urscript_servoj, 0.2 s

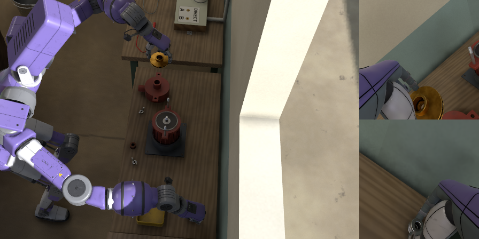R joints 106 38 -71 47 69 -49 10, 731 -339 780, 0 0 -100, 100 0 0, 11, tips 15 28 124, 15 62 126, 7 44 66, -10 41 58. L joints 119 59 -61 111 72 -85 38, 552 225 997, 1 0 -100, -98 17 -1, 47, tips 15 -5 124, 15 -88 126, 6 -46 62, -10 -43 56. Torso joints 309. Base. Camera 660 -949 2404, -1 54 -84, 100 7 4
servoj([1.8530, 0.6669, -1.2458, 0.8282, 1.2024, -0.8617, 0.1771]) # right
rq_move(227) # right
set_thumb([0.015, 0.028, 0.124]) # right
set_index([0.015, 0.062, 0.126]) # right
set_middle([0.007, 0.044, 0.066]) # right
set_ring([-0.010, 0.041, 0.058]) # right
servoj([2.0688, 1.0364, -1.0571, 1.9390, 1.2634, -1.4839, 0.6681]) # left
rq_move(131) # left
set_thumb([0.015, -0.005, 0.124]) # left
set_index([0.015, -0.088, 0.126]) # left
set_middle([0.006, -0.046, 0.062]) # left
set_ring([-0.010, -0.043, 0.056]) # left
set_torso([0.309])
set_base([0.000, 0.000, 0.0000])

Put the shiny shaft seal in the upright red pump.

servoj([1.8992, 0.6935, -1.2311, 0.8800, 1.1949, -0.9311, 0.1947]) # right
rq_move(255) # right
set_thumb([0.016, 0.036, 0.122]) # right
set_index([0.016, 0.054, 0.123]) # right
set_middle([0.007, 0.044, 0.063]) # right
set_ring([-0.010, 0.042, 0.056]) # right
servoj([2.0702, 1.0363, -1.0563, 1.9393, 1.2644, -1.4853, 0.6683]) # left
rq_move(170) # left
set_thumb([0.016, -0.033, 0.121]) # left
set_index([0.017, -0.060, 0.123]) # left
set_ring([-0.010, -0.042, 0.056]) # left
set_base([0.000, 0.000, -0.0005])
